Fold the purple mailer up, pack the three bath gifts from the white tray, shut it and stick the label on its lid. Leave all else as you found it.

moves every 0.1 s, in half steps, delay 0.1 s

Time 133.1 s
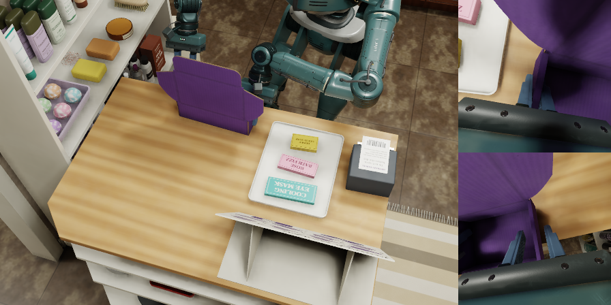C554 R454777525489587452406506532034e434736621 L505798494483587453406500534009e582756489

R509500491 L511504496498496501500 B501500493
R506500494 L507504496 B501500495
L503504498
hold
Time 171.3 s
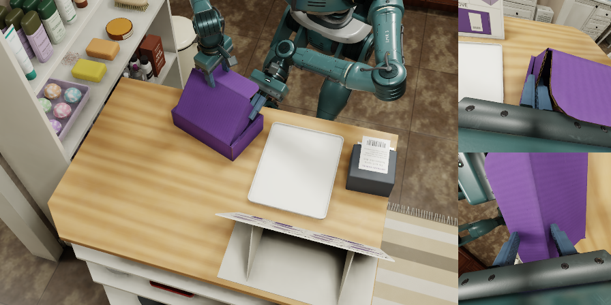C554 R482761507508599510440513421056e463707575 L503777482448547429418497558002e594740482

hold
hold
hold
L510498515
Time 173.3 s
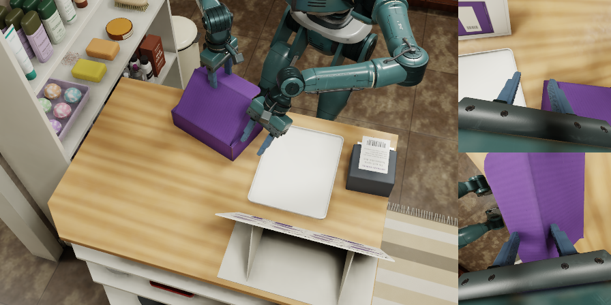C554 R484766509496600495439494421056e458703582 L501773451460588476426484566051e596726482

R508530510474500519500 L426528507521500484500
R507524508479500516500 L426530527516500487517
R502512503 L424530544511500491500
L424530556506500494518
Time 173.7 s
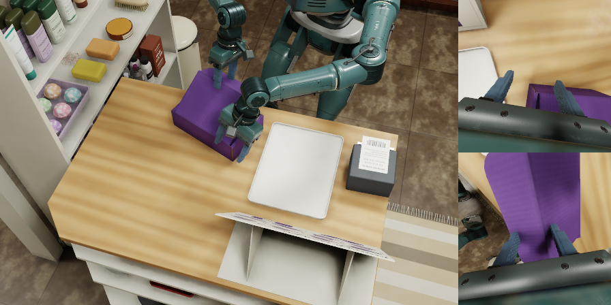C554 R485771511485597481441476423056e457701585 L485779456468594488425483564077e573728486

L426532560504500495500
L431532557504498495509
L443536554
L462532546502500499500
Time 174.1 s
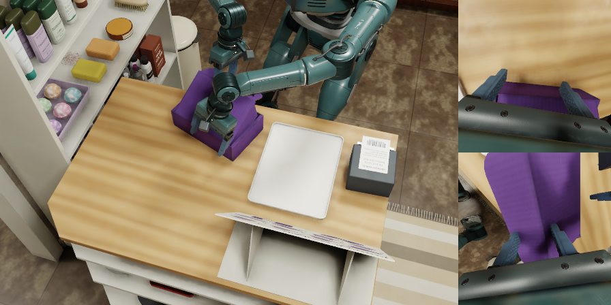C554 R485771511486597481441477423056e457701585 L470786469472596491424483563095e558731494

L481524536
L495516523
hold
L501500502
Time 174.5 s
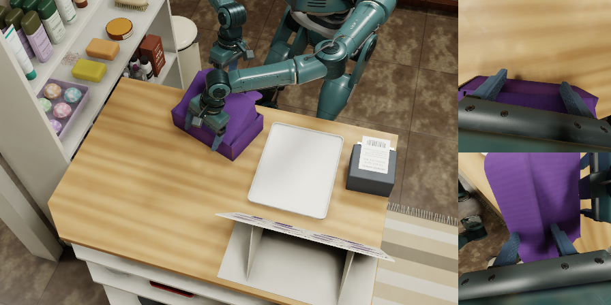C554 R485771511486597482441477423056e457701585 L468790474472596491424483563095e556733495

hold
hold
R494508494487500510500 L500500500
R490516485474500519494
R484520479470500524500
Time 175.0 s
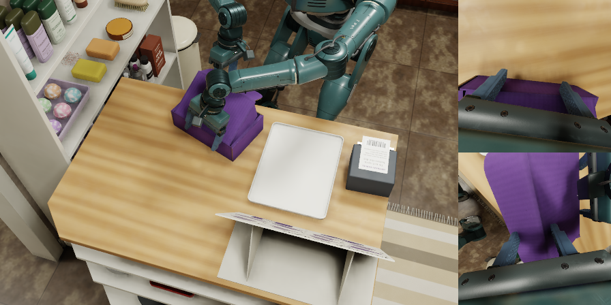C554 R484772510481595476442469425056e457700586 L468790474472596491424483563095e557733495

R483522477470500524493e510488494
R486526483473500522500e510494490
R492528490476500518500e509498488
R499528498480500513500
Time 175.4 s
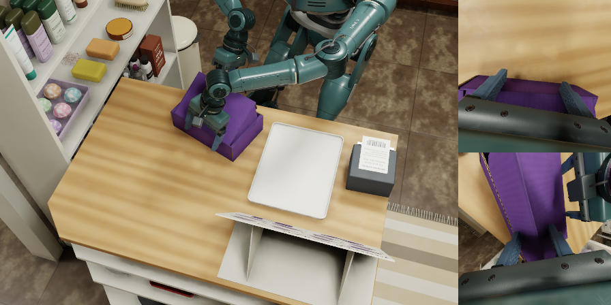C554 R482776507467584457449446433048e459698585 L468790474472595491424483563095e556732495

R504526503485500510508
R505520504503500498500
R504512507521500484513
R505506509530500476500
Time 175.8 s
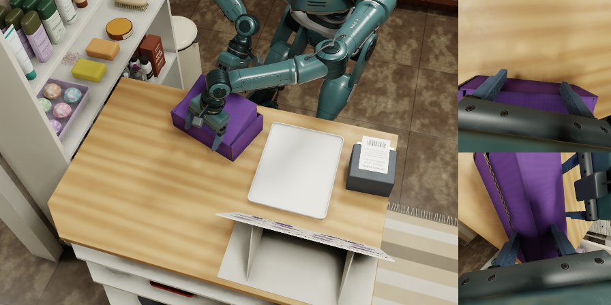C554 R483781508465581454451442435060e458699584 L468790474472596491424483563095e557732495

R508504510532500475507
R509512511532500475500
R510516513532500475508
R510524515530500479500
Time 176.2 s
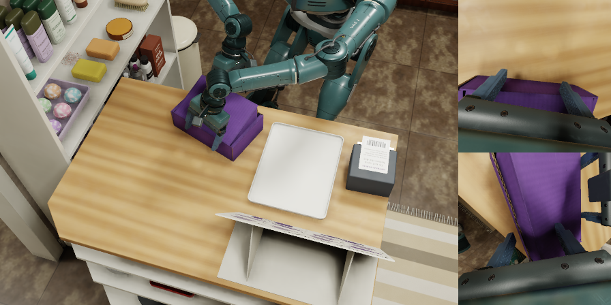C554 R484782510480595474442467425075e457703583 L468790474472596492424483563095e557732495

R510530513526500481500
R508534510516500487500
R506532506508500493500
R502520503
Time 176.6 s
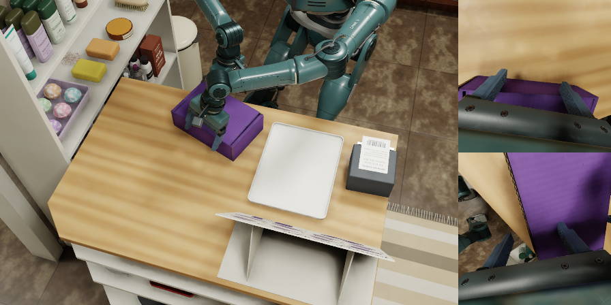C554 R486787512491599488440485422079e456709581 L468790474472596492424483563095e556732495

R501512502
hold
hold
R507492508502500499496 L509476483500500500493
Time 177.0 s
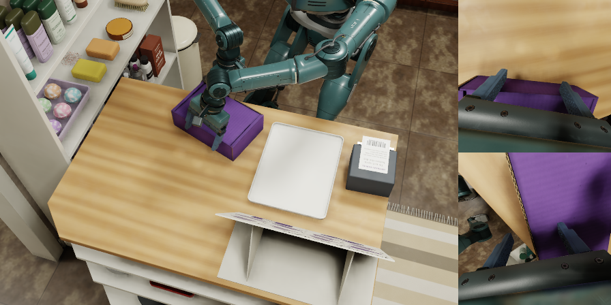C554 R486788512491599488440485422079e456709581 L468790474472596491424483563095e557732495

R510474515503500498492 L518452467500500500485
R513458516502500499495 L523440460
R510456515 L526444465501500502490
R505472509 L546462479502494508500
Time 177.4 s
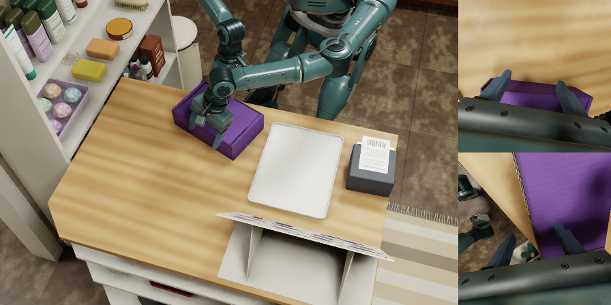C554 R488782514491599489440486421070e456705583 L472780468471595492424483563076e560727493

R502490503 L568482494504488516500
L586490503508484523496
L597488506510482526500
L603488509508480527495
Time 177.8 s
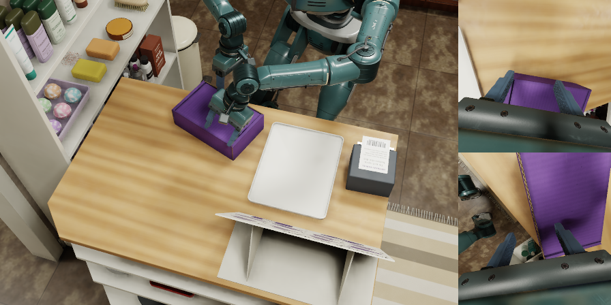C554 R488779515491599489440486421070e456704584 L487775466460591492422471555071e587727483

L606488510508480527500
L607486507509480529496
L609486506509480529500
L607486507511480528495
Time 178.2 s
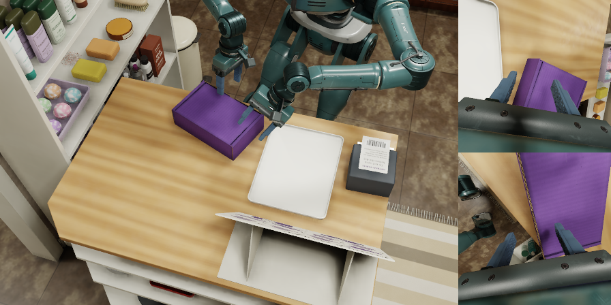C554 R488779515491599489440486422070e456704584 L510772468443581489423451541062e620731484

L606486505511480528500
R494496490498498497492 L608486504509480529496
R484486468495498487500 L608486504508480527500
R474480453494498481492e490518503 L606484505508480527495
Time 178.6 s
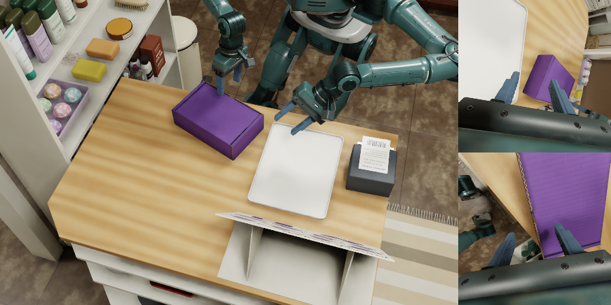C554 R487778513494599488440487421062e455706584 L533769469429568484430433526053e648733498

R471478448493498479500 L608484504508480527500
R472476449492498477492 L609484503508482527496
R472476449492500477500 L608484502508482527500e578496617
R471476448492500477492 L608484502509480529495e565512622
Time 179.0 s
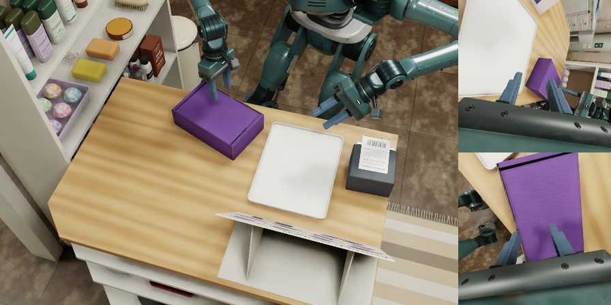C554 R481774502511598483439493421048e453711583 L557765470419554476443419512044e669731522

R473476447493498479500 L608484502509480529500e548532624
R472476449493498479492 L610484501508480527496e534550623
R472476449490498478500 L608484502508480527500
R477480458492498482492 L609486503508482527496
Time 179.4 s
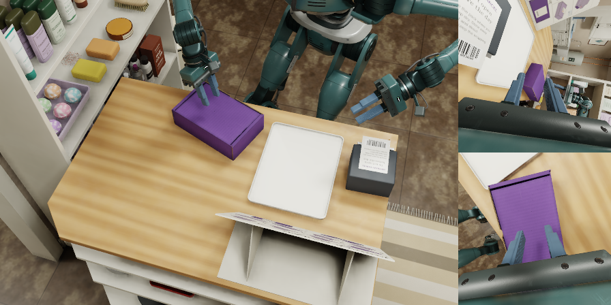C554 R475768491527594478439499421032e456717578 L580761470414537466461408499035e677740549

R489490476 L605490504507482526500
R498498492499500498492 L591506500505486522500
L566540495503492514500
R498500501498502501493 L538552495503496505500e489540517
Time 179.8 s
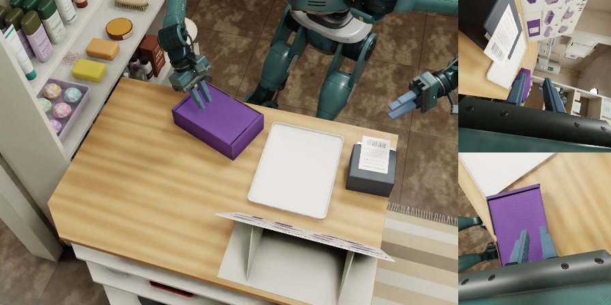C554 R473766487533591476440501420016e458718575 L601761471413523457479403491031e675751565

L516532496e494522506
R500500500500500500497 Le500504500
hold
R500502500500500500497
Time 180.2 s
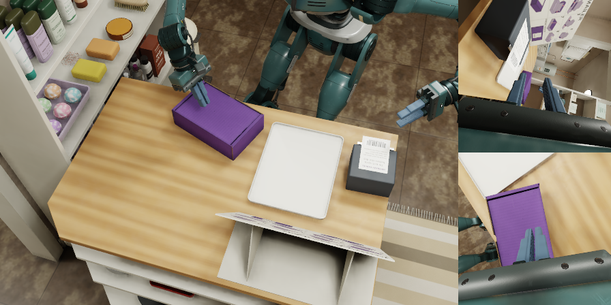C554 R473766487532591475439500421001e458719576 L605767470413523456480403490031e675754566

hold
hold
L496528497
L490554494
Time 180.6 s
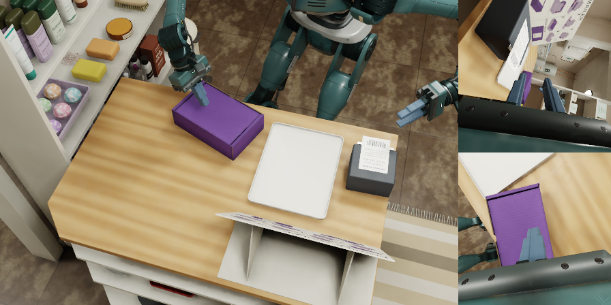C554 R473766487532591475439500421000e458719576 L605768470413523456480403490031e674755566

L485560490e496516484
L481552490500500500497e500504479
R500500500 L478538489
L474524487500500500497
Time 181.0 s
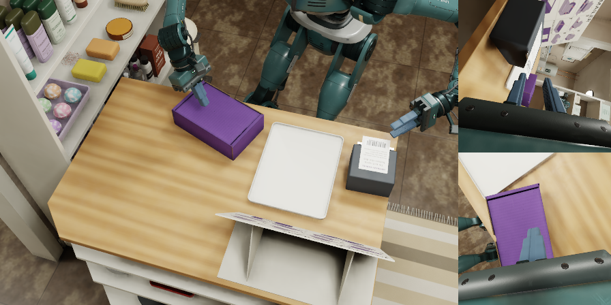C554 R473766487532591475439500421000e458719576 L601780468413522456480403490028e674757561

L469514485
L471510484
L481506490
hold
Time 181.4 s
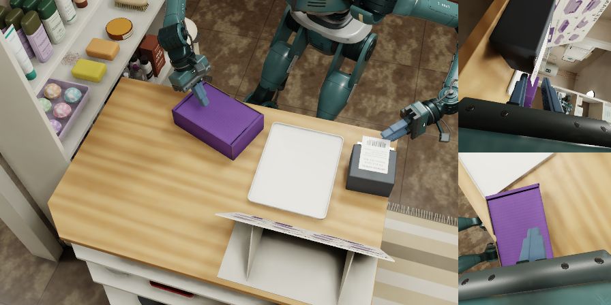C554 R473766487532591475439500421000e458719576 L595783465413522456480402490026e674758556

hold
L500500500500500500487
hold
hold
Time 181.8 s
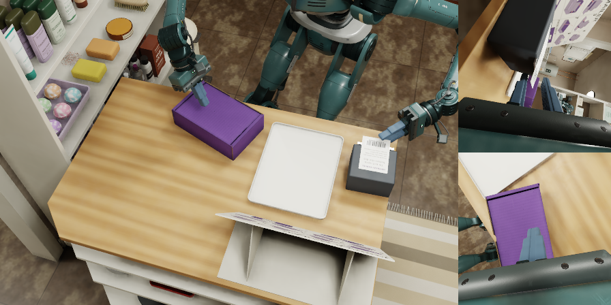C554 R473766487532591475439500421000e458719576 L595783465413522456480403490016e674758556

hold
L500500500500500500487
hold
hold
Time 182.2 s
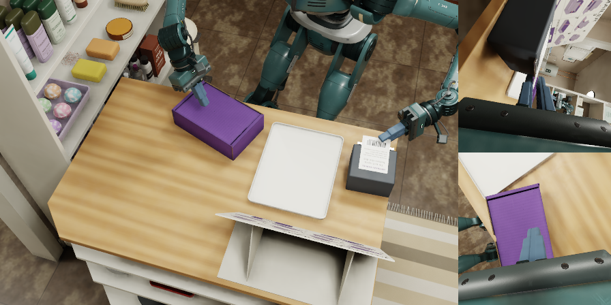C554 R473766487532591475439500421000e458719576 L595783465413522456480402490002e674758556

hold
L501500502
L504488511
L505472522
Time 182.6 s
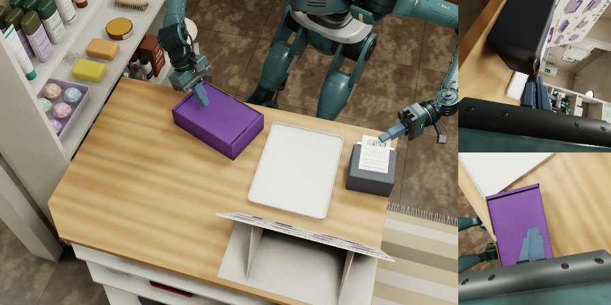C554 R473766487532591475439500421000e458719576 L595782465413522456481402490000e674758557

L506456527
L504448523
L504440520
L498440517500502500500
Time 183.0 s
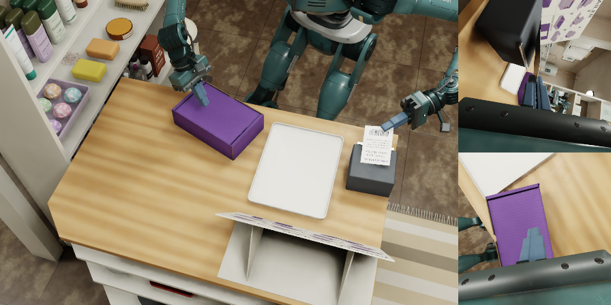C554 R473766487532591475439500421000e458719576 L596773470413522456480403490000e676751562

L459460504502506499500e506476474
L415486487503508498500e504478425
L394498479504510500500
L394500481504512500500
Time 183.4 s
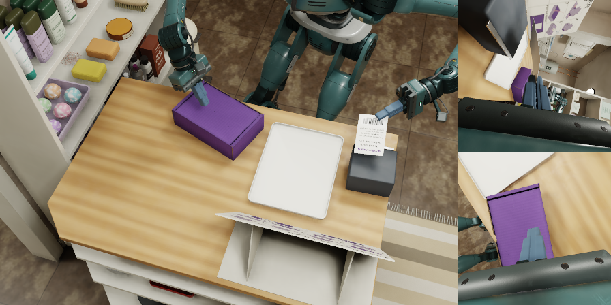C554 R473766487532591475439500421000e458719576 L584766470411524460478403489000e676745549

L396500482504512500500
L396500482504510500500
L399500487503510498500
L403500494503510498500
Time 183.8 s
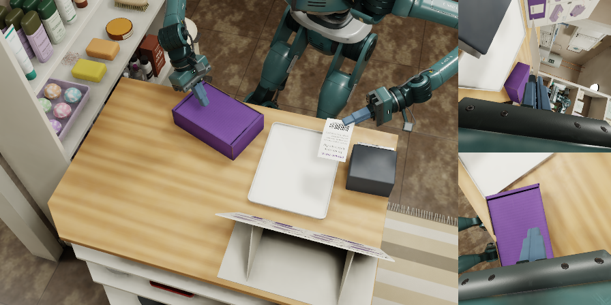C554 R473766487532591475439500421000e458718576 L561765466408525469477403488000e670738525

L402500501503510498500
L406500508504510500500
L415500515504508500500
L424498519503508498500
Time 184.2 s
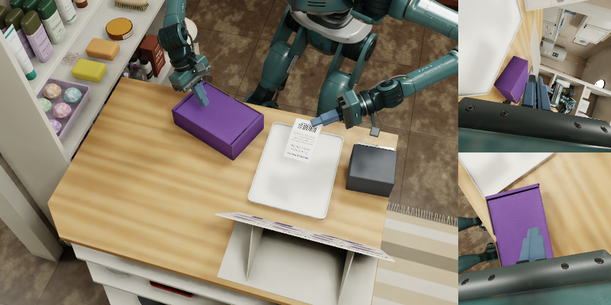C554 R473766487532591475439500421000e458718576 L541765467406527477476404486000e658733507

L436498521503506498500
L455498518502504499500
Re500502500 L467498518502504499500e465456474
L474500515
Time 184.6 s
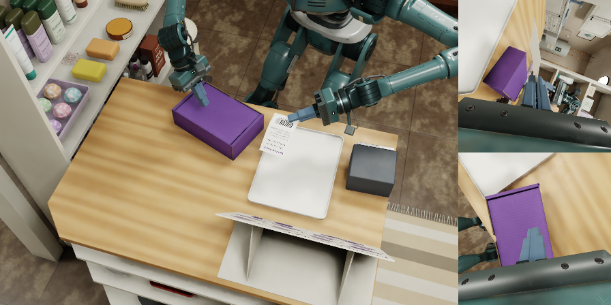C554 R473766487532591475439500421000e458719576 L529765471406528482474404486000e649727499

L473498513502502499500e465454478
R500500500 L471500514502502499500e466468480
L455502530502506499500e446466473
L434502546503508498500e426460466
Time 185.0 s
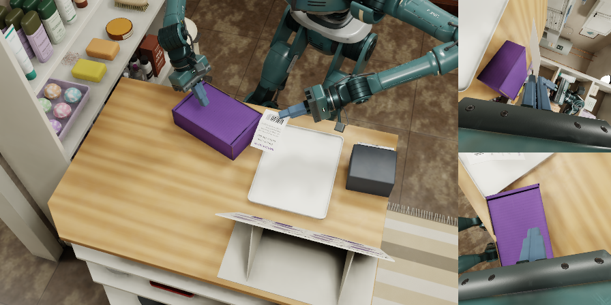C554 R473766487532591475439500421000e458719576 L522765475405528484474405485000e640719494

L422500557503508498500e416464464
L421500560503510498500e418480468
L422500562503510498500e418488472
L423500559504508500500e412490478
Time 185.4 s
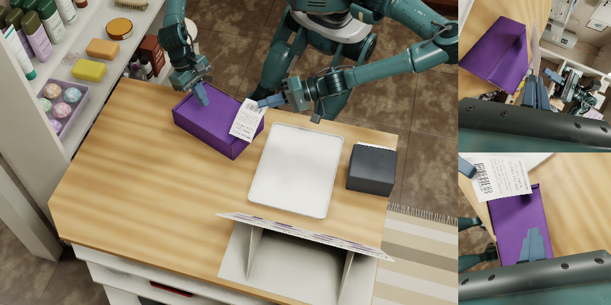C554 R473766487532591475439500421000e458719576 L505765487405530492471405485000e622713487

L423498559504508500500e409486484
L425498558503510498500e408486491
L450498542e439488497
L480498518e475494500
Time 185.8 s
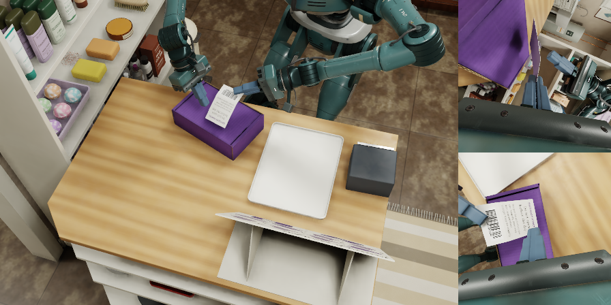C554 R473766487532591475439500421000e458719576 L489765500405531499469406484000e604710484

L498498501501500502500e497500499
Le502500499
hold
hold
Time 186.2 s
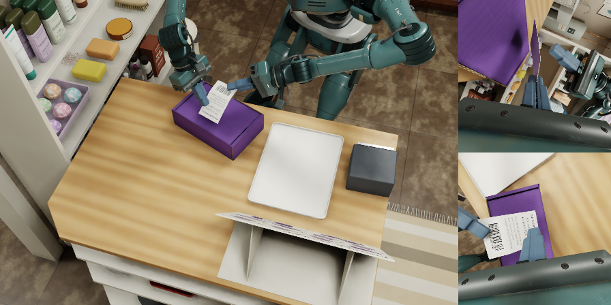C554 R473766487532591475439500421000e458719576 L488765500405531499470406484000e603710484

R501526502502500499500 L502514499
R502550503503500498500 L502526499
R501560502505500497500 L499530498
R501552502 L499524498
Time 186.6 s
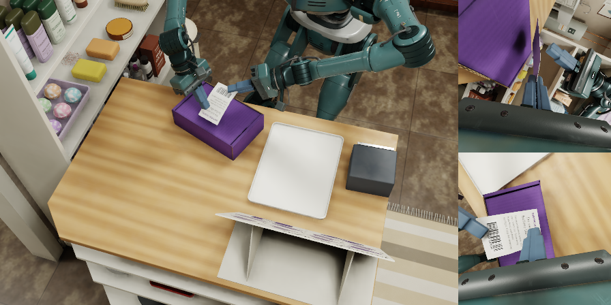C554 R473773487533591477439502421000e458723575 L488768500405531499470406484000e603714483

R503544501502500499500 L499518498
R501538502 L498512497
R501534502 L495508496
R501528502 L496506497500500500510
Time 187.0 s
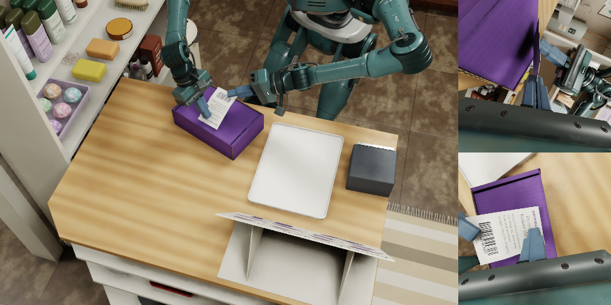C554 R473783488534591478439503421000e457727575 L488772499405531499470406484000e602717483

R500518500
R498510501 L500500500
hold
L499502498500500500510
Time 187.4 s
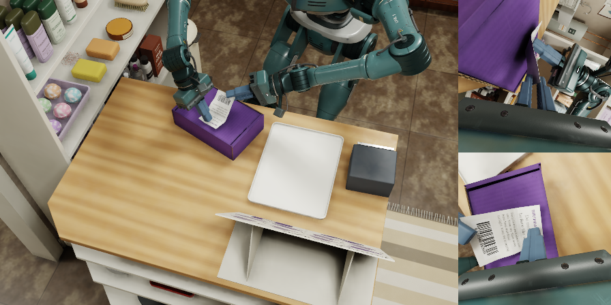C554 R474784488534591477439503421000e457728575 L488772499405531499470406484010e602717483

hold
hold
L500500500
L504500500
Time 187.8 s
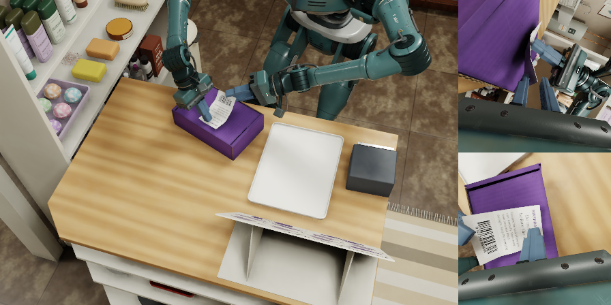C554 R474784488534591477439503421000e457728575 L488773499405531499470406484020e602717483

L521494500
L540486498500500500506
L552480492
L559478483500502500509
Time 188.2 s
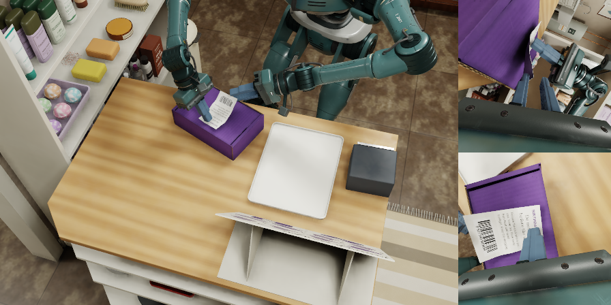C554 R474784488534591477439503421000e457728575 L494770499405531499470406484026e611716484

L563472474
R498506501503500501510 L568470467502500499508
R500490504501500502500 L569468464
R505474509497500504526 L570466461500500500508
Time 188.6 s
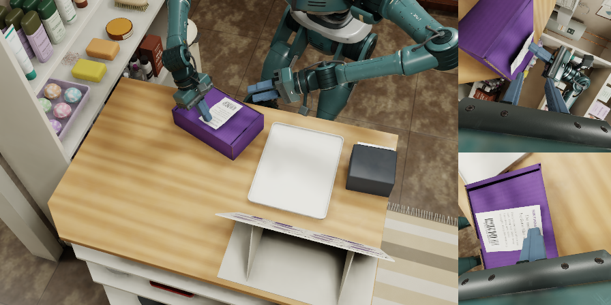C554 R474784488534591478439504421004e457728575 L508764493405531500470406483042e632718489

R510474515 L571466463
R515490519498500501522 L567468468
R515502519498500501500 L541480479
R512508518498500501507e486488519
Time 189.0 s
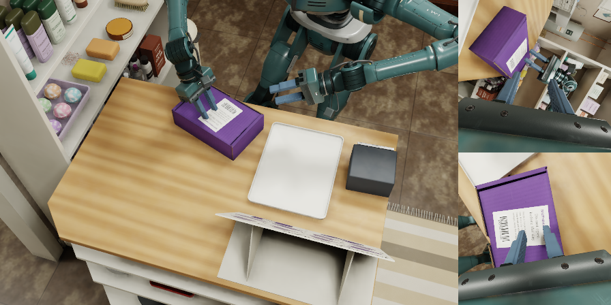C554 R476781491533591476439501421039e453725580 L523757486405530499470406484050e647721498

R508520514
R506528506
R503508501
R501480502
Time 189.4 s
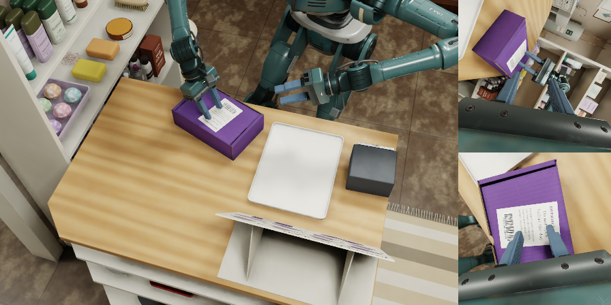C554 R478785493532591475439500421041e452725581 L523757486405531500470406484050e647721498

R509480511
R516494521
R513516516 L500500500
R506524506
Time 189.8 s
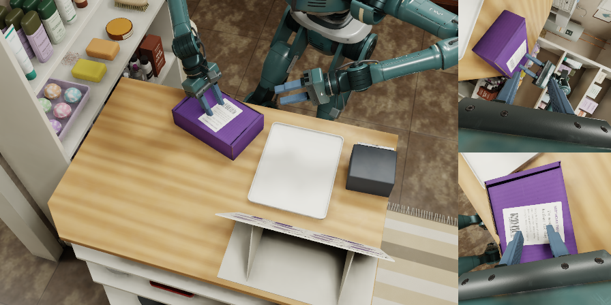C554 R480782496532591475439500421041e450723584 L523757486405531500470406484050e647721498

R501506502
R501480502
R509480511
R517496523
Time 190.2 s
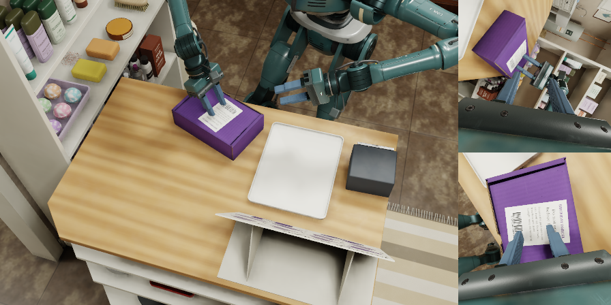C554 R481782497532591475439500421041e449722585 L523757485405531500470406484050e647721498

R511516517
R503524505
R501506502
R500474500500500500510
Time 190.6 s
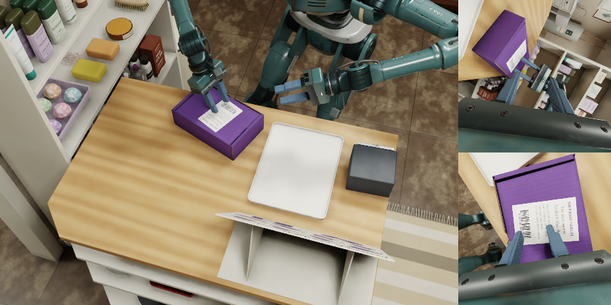C554 R483785500532591475439500421041e448723586 L523757485405531500470406484050e647721498

R492446502
R479430507500500500515
R456438529
R438452548500500500507
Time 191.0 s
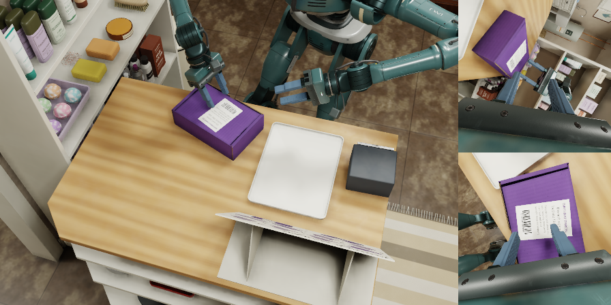C554 R479773501532591475439500421057e447718590 L523757485405531500470406484050e647721498

R429460558e469480563
R428460560500500500506
R428460560
R433464556
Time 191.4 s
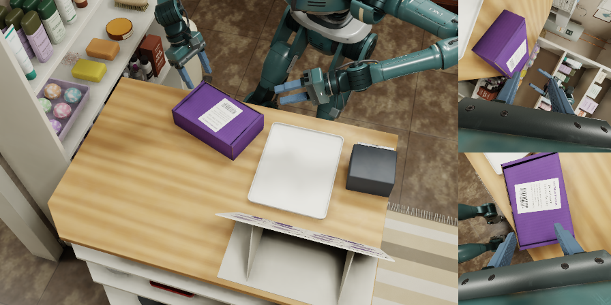C554 R464764514532591475439500421070e440714604 L523757485405531500470406484050e647721498

R459478534
hold
R500502500
hold
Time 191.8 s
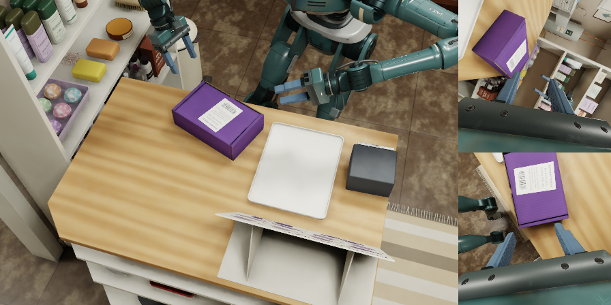C554 R457760519532591475439500421070e439714609 L523757485405531500470406484050e647721498

hold
hold
hold
hold
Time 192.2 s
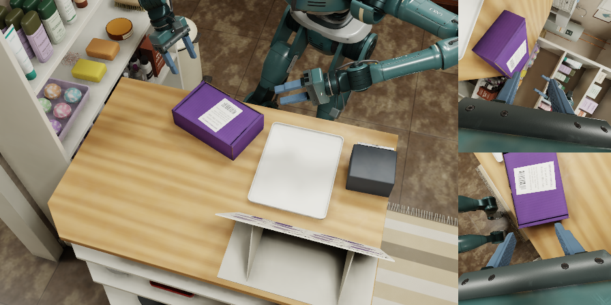C554 R457760520532591475439500421070e439714609 L523757485405531500470406484050e647721498

hold
hold
hold
hold
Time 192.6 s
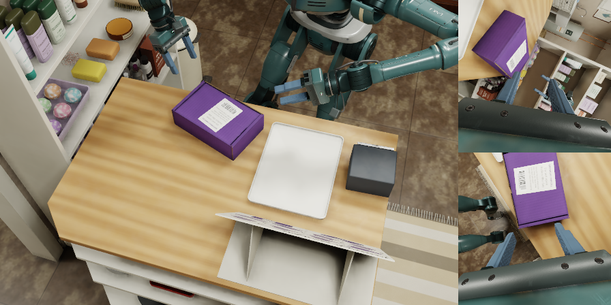C554 R457760520532591475439500421070e439714609 L523757485405531500470406484050e647721498

done
